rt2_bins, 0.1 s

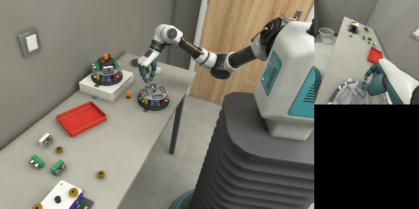R 465 -295 158, -9 9 -99, 70 71 0, 3, tips 15 34 124, 16 60 125, 7 45 64, -10 42 57, -22 42 52. Base. Camera 350 602 737, 5 -78 -63, -99 -13 7

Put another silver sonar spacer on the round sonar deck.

0 125 124 126 128 128 128 255 128 127 129 127 130 129 128 129 127 128 128 128 128 128 128 128 128 128
